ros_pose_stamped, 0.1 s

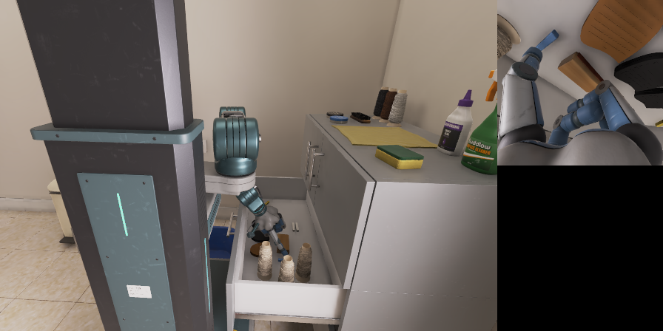R 279 -328 61, 17 -55 -82, 99 10 14, 124, tips 0 -93 157, -14 0 121, 0 49 157, 23 0 95. Camera -556 -229 715, 92 4 -38, 5 -100 1
pose: {position: {x: 0.2790, y: -0.3281, z: 0.0611}, orientation: {x: 0.656, y: 0.691, z: -0.148, w: 0.264}}
gripper: {position: 0.1236}
thumb: {thumb_x: 0.0000, thumb_y: -0.0933, thumb_z: 0.1572}
index: {index_x: -0.0136, index_y: 0.0000, index_z: 0.1212}
middle: {middle_x: 0.0000, middle_y: 0.0493, middle_z: 0.1574}
ring: {ring_x: 0.0229, ring_y: 0.0000, ring_z: 0.0950}

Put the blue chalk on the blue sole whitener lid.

pose: {position: {x: 0.2791, y: -0.3281, z: 0.0610}, orientation: {x: 0.656, y: 0.691, z: -0.148, w: 0.264}}
gripper: {position: 0.1038}
thumb: {thumb_x: 0.0000, thumb_y: -0.0715, thumb_z: 0.1624}
index: {index_x: -0.0201, index_y: 0.0000, index_z: 0.1097}
middle: {middle_x: 0.0000, middle_y: 0.0496, middle_z: 0.1575}
ring: {ring_x: 0.0234, ring_y: 0.0000, ring_z: 0.0983}
